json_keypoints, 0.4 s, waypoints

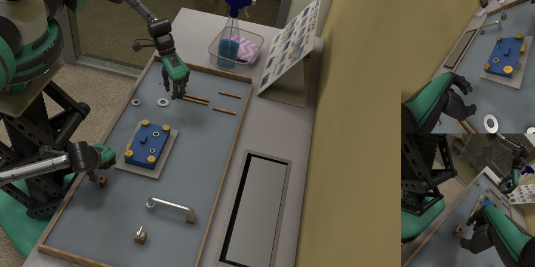R 341 -199 837, 0 0 -100, -10 99 0, 19, tips 15 24 125, 15 72 125, 6 44 74, -10 40 66, -21 39 59. L 439 191 862, -2 0 -100, -82 58 2, 30, tips 15 -24 124, 24 -69 125, 6 -69 125, -10 -40 66, -22 -39 60. Base. Camera 766 -883 1838, -13 68 -72, 96 27 8
{"right": {"points": [340.1, -199.1, 956.6, 342.6, -217.8, 836.5, 338.6, -179.4, 836.7], "thumb": [14.9, 24.1, 124.7], "index": [15.0, 71.9, 125.4], "middle": [5.9, 43.6, 74.3], "ring": [-9.8, 40.2, 66.1], "little": [-21.2, 39.1, 59.5]}, "left": {"points": [441.1, 191.0, 981.9, 418.3, 205.5, 862.3, 459.5, 176.5, 861.5], "thumb": [14.9, -24.0, 124.3], "index": [24.1, -69.2, 125.2], "middle": [6.1, -69.5, 125.0], "ring": [-9.7, -40.2, 66.2], "little": [-21.7, -39.4, 59.9]}, "base": [0.0, 0.0, 0.000]}

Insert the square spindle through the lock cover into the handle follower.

{"right": {"points": [338.8, -199.0, 935.8, 341.6, -212.9, 815.8, 336.9, -186.1, 815.7], "thumb": [14.9, 32.5, 124.7], "index": [15.0, 64.4, 125.5], "middle": [5.8, 43.6, 74.5], "ring": [-9.9, 40.2, 66.8], "little": [-20.7, 38.7, 59.5]}, "left": {"points": [441.1, 190.9, 982.0, 418.3, 205.4, 862.4, 459.6, 176.4, 861.6], "thumb": [15.6, -24.2, 124.3], "index": [24.4, -68.8, 125.8], "middle": [5.3, -69.8, 124.8], "ring": [-9.8, -40.3, 65.7], "little": [-21.6, -39.7, 59.1]}, "base": [0.1, 0.1, 0.000]}
